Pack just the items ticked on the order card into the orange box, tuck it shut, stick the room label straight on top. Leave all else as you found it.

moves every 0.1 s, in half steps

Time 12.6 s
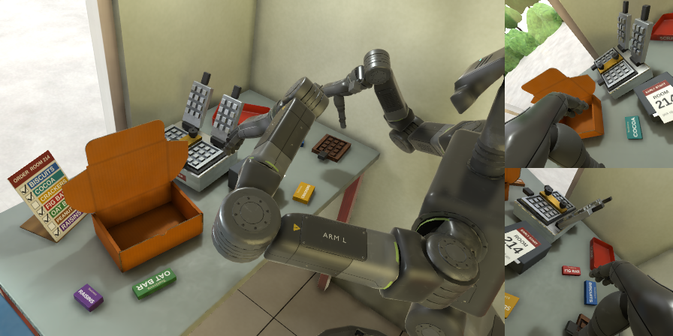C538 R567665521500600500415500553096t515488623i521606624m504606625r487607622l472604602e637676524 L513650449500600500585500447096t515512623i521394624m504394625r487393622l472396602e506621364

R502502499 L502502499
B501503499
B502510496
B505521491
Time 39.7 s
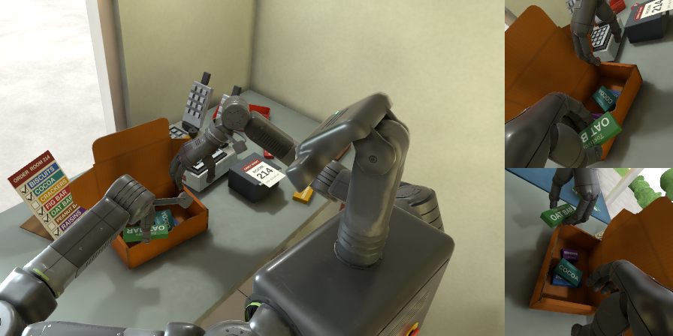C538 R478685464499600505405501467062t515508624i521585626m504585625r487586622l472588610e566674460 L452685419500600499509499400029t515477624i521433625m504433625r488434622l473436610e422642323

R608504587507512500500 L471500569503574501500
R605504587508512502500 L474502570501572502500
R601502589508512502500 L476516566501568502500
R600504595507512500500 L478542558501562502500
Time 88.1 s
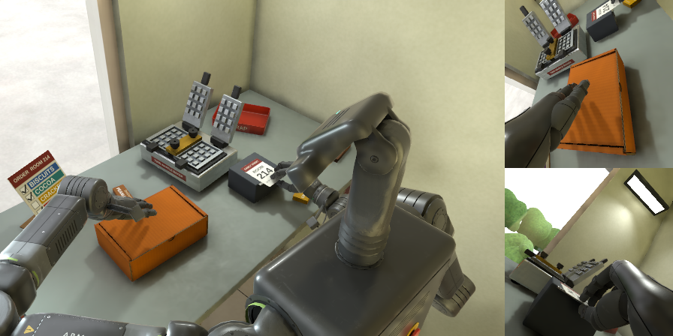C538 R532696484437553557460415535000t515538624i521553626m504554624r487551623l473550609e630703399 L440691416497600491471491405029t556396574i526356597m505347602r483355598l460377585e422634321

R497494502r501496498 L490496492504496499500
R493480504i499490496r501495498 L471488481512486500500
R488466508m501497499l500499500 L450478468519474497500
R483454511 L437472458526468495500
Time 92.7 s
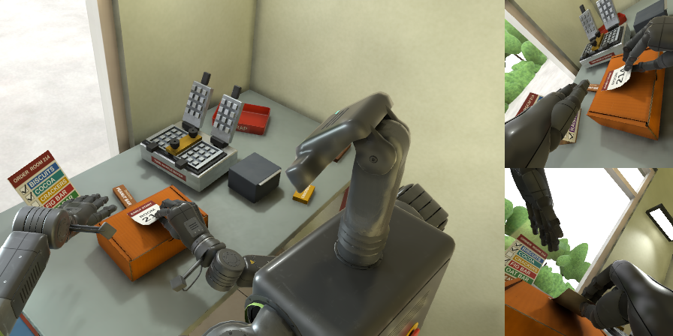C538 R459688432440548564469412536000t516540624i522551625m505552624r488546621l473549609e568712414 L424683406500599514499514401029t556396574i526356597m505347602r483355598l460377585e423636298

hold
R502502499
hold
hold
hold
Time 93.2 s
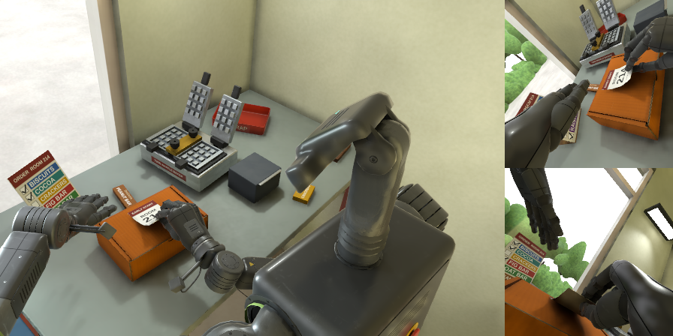C538 R459689432441548565470412537000t516540624i522551625m505552624r488546621l473549609e568712414 L424683406500599514499514401029t556396574i526356597m505347602r483355598l460377585e423636298

R504510499498498501500 L508508516492512503500
R508518497498494501500 L518514531483528504500
R506518498 L528522551474544508500e489490600
L534526559468552509500
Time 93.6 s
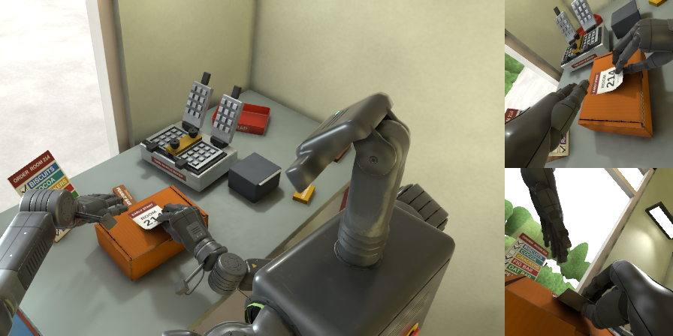C538 R460691431439548563469412536000t516540624i522551625m505552624r488546621l473549609e570713414 L428686412498600501477500403029t556396574i526356597m505347602r483355598l460377585e421635308

L536532562468556509500
R503500501 L533536555471550507500
L523546535482534505500
L509550513
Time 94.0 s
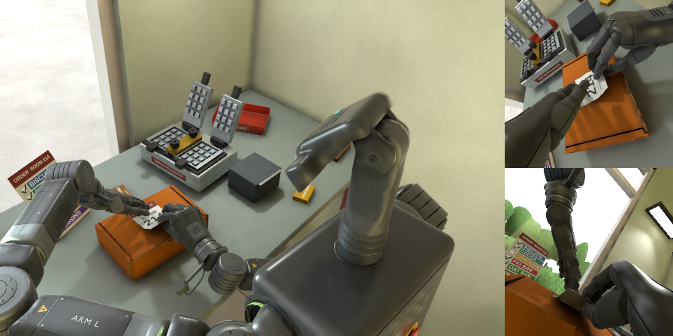C538 R460691431439548563469412537000t516540624i522551625m505552624r488546621l473549609e570713414 L433694421492599485450483415029t556396574i526356597m505347602r483355598l460377585e423636332

L497546495498502501500
L495534489
L496522491
R500502500
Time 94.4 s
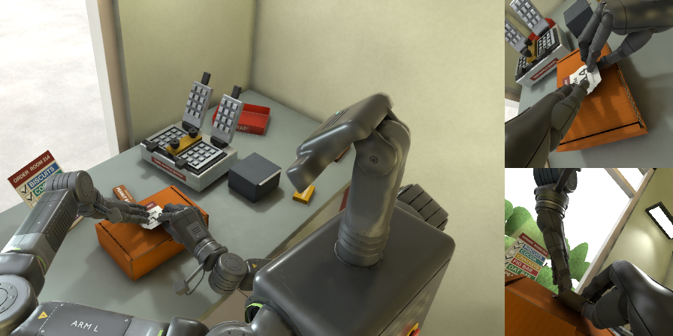C538 R460691431439548563469412536000t516540624i522551625m505552624r488546621l473549609e570713414 L432698420492599487450485415032t556396574i526356596m505342596r483355597l460377585e423640331

Li501500500
Lm499505506
Li501500499m498506507
Rt501504499i499496499m500497499 Lm498506508r499501501
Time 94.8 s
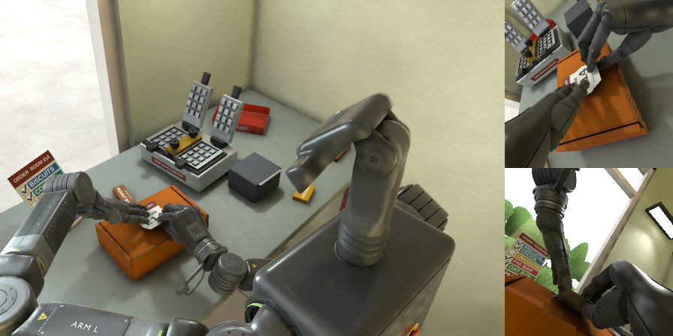C538 R460691431439548563469412536000t516540624i522551625m505552624r488546621l473549609e570713414 L432698420493599488450486415032t556396574i527356596m505342596r483355597l460377585e423640330

Rt499500500i500499500m500499500 Li500501500m498506508
R500500500t500499500i500501500m500501500r500501500l500501500 Lm498507509
Rt500498500i500502500m500502500r500502500l500502500 Li500500501m498510511
Rt500498500i500503500m500503500r500503500l500503500 Li500500501m498511512r500501501
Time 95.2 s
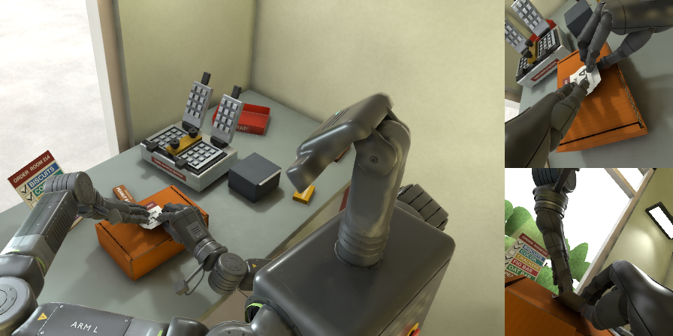C538 R460691431439548563469412536000t515539624i522552626m505553624r488547621l473551609e570713414 L433698420493599488450486415031t556396574i527356596m504343598r482355597l460377585e423640330

Rt500497500i500503500m500503500r500504500l500504500
Rt500491500i500511500m500508500r500508500l501508500 Lm499511512
Rt500489500m500508500r500513501l499513500
Rt500489500i500507500r500512501l499511500 Lm499512512
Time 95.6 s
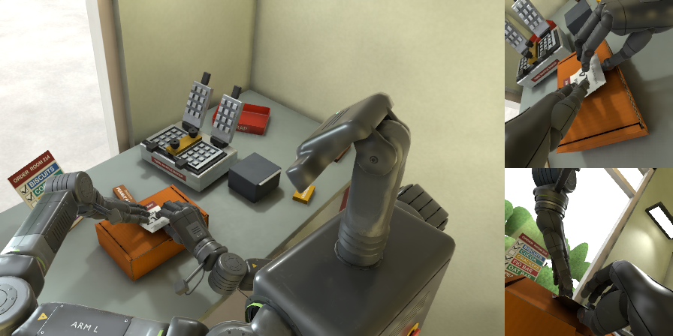C538 R460691431439548563469412536014t515531624i522561626m505560624r488555621l473558609e570713414 L433698420493599488450486415031t556396574i527357597m504344598r482356598l460377585e423640330

Rt500493500m499503501r500509501l499507500 Lm499512513
Rt500496500i499500500l500503500 Lm498512513
hold
R503500501t500500501 Lm498513514
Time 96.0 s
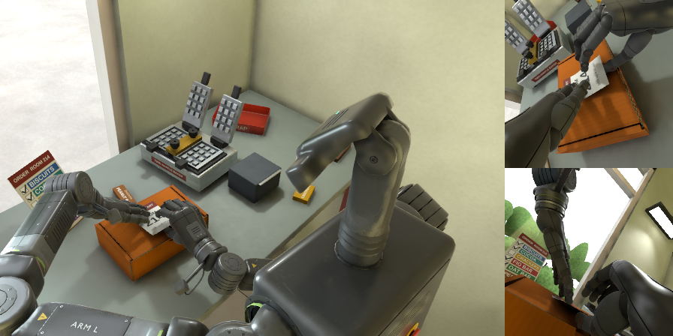C538 R460691431439548563469412536024t515524624i521563626m504563625r488564622l473566609e570713414 L433698420493599489449487415030t556396574i527357597m504345600r482356598l460377585e423640330

Rt500501501 Lm498514514
R502500499t499502500
Rt499503500
R500500500t499503500 Lm499514513
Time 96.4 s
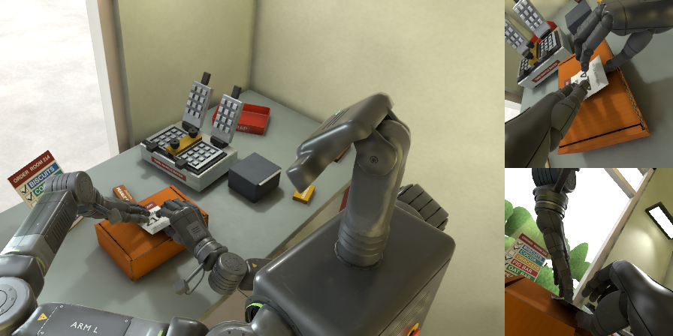C538 R460690431439548563469412536021t516526625i521563626m504563625r488564622l473566609e570713414 L433698421493599489449487415030t556396574i527357597m504346601r482356598l460377585e423640330

Rt499503500
R503500501 Lm499514513
R505500497
R509502492t498501499e507500503
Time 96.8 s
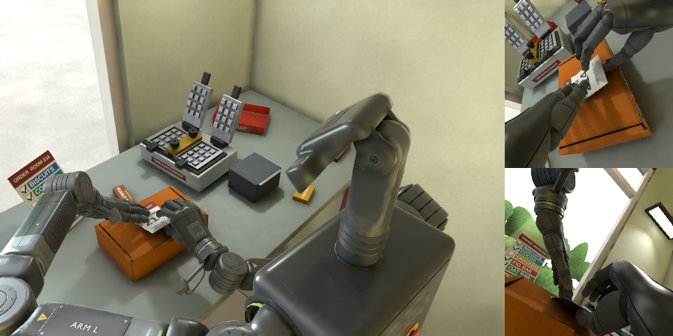C538 R460690431439548563469412537019t516529625i521563626m504563625r488564622l473566609e570713414 L433698421493599489449487415029t556396574i527357597m505347602r482356598l460377585e423640330

R515502486
R520500482 Lm497513513
R523500477 L497516495m495513513
R520500482t500501501 Lm496513512
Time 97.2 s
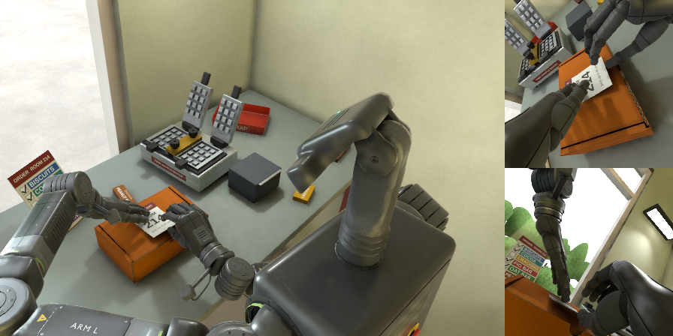C538 R464690427439548563469412536018t514529624i521563626m504563625r488564622l473566609e572713413 L433697420493599489449487415029t556396574i527357597m505347603r482356598l460377585e423640330

Rt501501501
R502502499 Lm496512511
hold
hold
Lm497511511
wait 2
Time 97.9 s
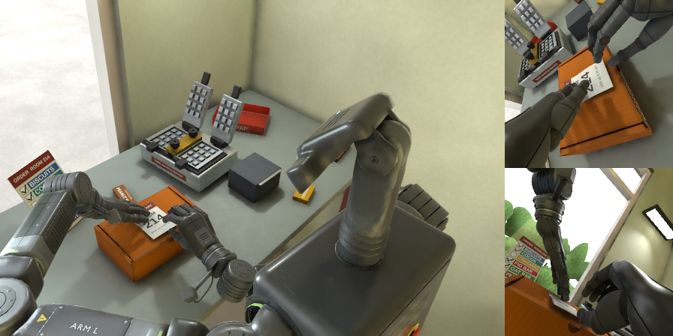C538 R465690426439548563469412536017t515530625i521563626m504563625r488564622l473566609e573714412 L433697420493599489449487415029t556396574i527357597m504347603r482356598l460377585e423640330

R498504501 Lm498511511
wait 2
Lm498511510
Lm498510510
R503502498 L499512496
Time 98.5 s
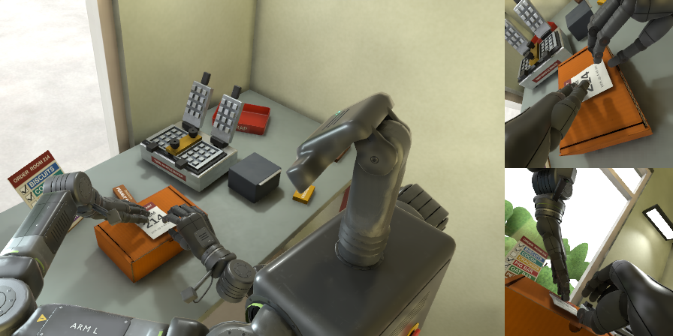C538 R465690426439548563469412536017t515530625i521563626m504563625r488564622l473566609e573714412 L433697420493599489449487415029t556396574i527357597m504347602r482356598l460377585e423640330

R521498484 L505492497491496504500e501476509
R544494476500498500500 L511472495491492504500
R569484507498488494500e568494534 L526474481m500509509
R585476549495478489500e601474585 L537492469m501506505
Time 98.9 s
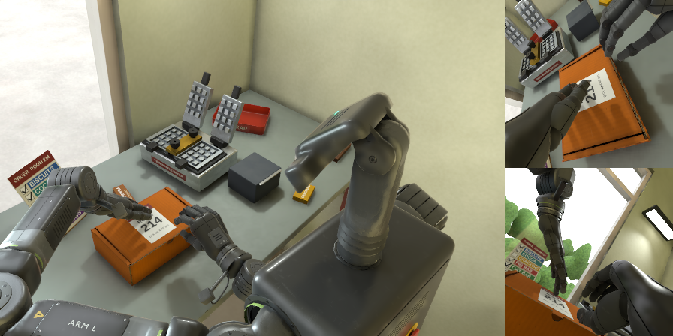C538 R474688426437550560465413536017t515530625i521563626m504563625r488564622l473566609e580714413 L436693417492599486452484414024t556396574i527357597m502357612r482356598l460377585e423636329

R591470581494470487500e620446617 L530516473m502495495
R586472587492470488500e626424623 L512528485m502493493
R568478570493476490500 L502530492m502493493
R547484550495482492500 L497522492m501496495
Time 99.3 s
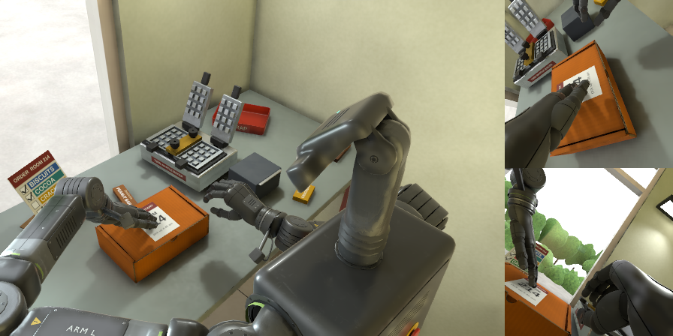C538 R490682440431557545452418532017t515530625i521563626m504563625r488564622l473566609e604701436 L438697415492599486453484413029t556396574i527357597m504347602r482356598l460377585e422637326

R525494527 L501498494m501497497
L506476498
L523476487
L535492473m500502502
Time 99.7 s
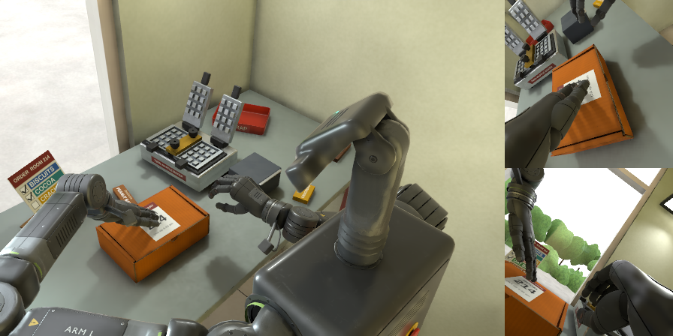C538 R491682442431559542450419531017t515530625i521563626m504563625r488564622l473566609e609696440 L441694413492599485453483414030t556396574i527357597m505345600r482356598l460377585e422635325

L529516471m500501501
L511528483m500501501
R500502500 L500532493
L498518494
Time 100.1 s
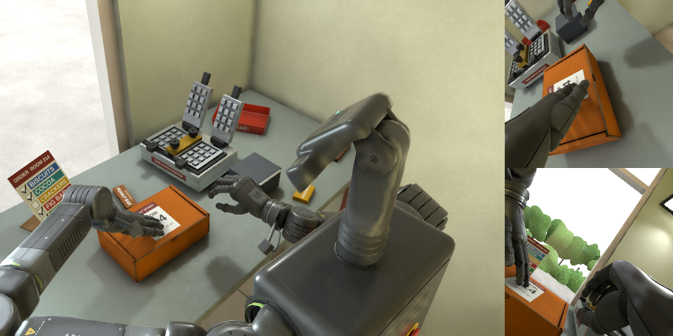C538 R491682442431559542450419531017t515530625i521563626m504563625r488564622l473566609e609696440 L443698410492599486453483413031t556396574i527357597m505344598r482356598l460377585e422637321

L502494496
L509474499e501478504
L523474487m500503504
L535492473m500501501
